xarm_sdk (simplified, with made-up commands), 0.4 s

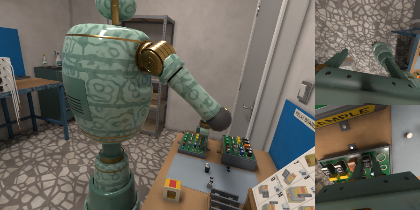R 392 -325 42, 0 0 -100, -93 -35 0, 26. L 365 436 439, 0 -1 -100, 0 -100 1, 110. Base. Camera -448 -634 554, 74 59 -32, 64 -77 7
right.set_servo_cartesian([392.5, -324.7, 41.7, -179.8, -0.1, -69.2])
right.set_gripper_position(199)
left.set_servo_cartesian([364.9, 436.3, 439.2, 179.5, 0.3, 0.1])
left.set_gripper_position(850)
base.move(0.0, 0.0, 0.0)

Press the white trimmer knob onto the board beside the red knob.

right.set_servo_cartesian([368.5, -344.7, 74.9, -179.7, -0.1, -69.2])
left.set_servo_cartesian([365.0, 436.2, 439.1, 179.5, 0.2, 0.1])
base.move(0.1, 0.0, 0.0)
